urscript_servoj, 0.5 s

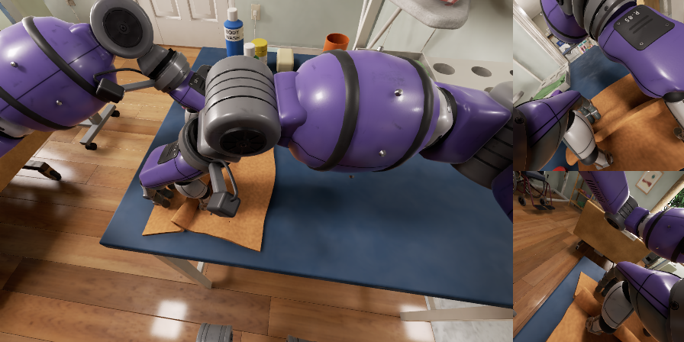R joints 112 14 -85 118 69 -63 16, 345 150 19, 0 0 -100, 2 100 0, 48, tips 15 15 124, 21 78 125, 4 79 125, -12 79 121. L joints 91 49 -50 108 96 -79 -42, 474 121 19, 0 0 -100, 2 100 0, 62, tips 15 -8 124, 21 -85 125, 4 -85 125, -13 -86 122. Torso joints 265. Base. Head 8 56. Camera 198 10 354, 55 8 -83, 14 -99 0
servoj([1.9509, 0.2416, -1.4756, 2.0673, 1.2006, -1.0919, 0.2741]) # right
rq_move(127) # right
set_thumb([0.015, 0.015, 0.124]) # right
set_index([0.021, 0.078, 0.125]) # right
set_middle([0.004, 0.079, 0.125]) # right
set_ring([-0.012, 0.079, 0.121]) # right
servoj([1.5816, 0.8579, -0.8779, 1.8845, 1.6767, -1.3771, -0.7281]) # left
rq_move(90) # left
set_thumb([0.015, -0.008, 0.124]) # left
set_index([0.021, -0.085, 0.125]) # left
set_middle([0.004, -0.085, 0.125]) # left
set_ring([-0.013, -0.086, 0.122]) # left
set_torso([0.265])
set_base([0.000, 0.000, 0.0000])
set_head([0.1381, 0.9777])

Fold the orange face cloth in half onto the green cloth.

servoj([1.9420, 0.2450, -1.4821, 2.0654, 1.1922, -1.0867, 0.2695]) # right
rq_move(123) # right
set_index([0.020, 0.080, 0.126]) # right
set_ring([-0.012, 0.080, 0.121]) # right
servoj([1.5731, 0.8562, -0.8808, 1.8798, 1.6708, -1.3711, -0.7352]) # left
rq_move(88) # left
set_thumb([0.015, -0.008, 0.125]) # left
set_index([0.021, -0.086, 0.125]) # left
set_middle([0.004, -0.087, 0.126]) # left
set_head([0.1381, 0.9754])
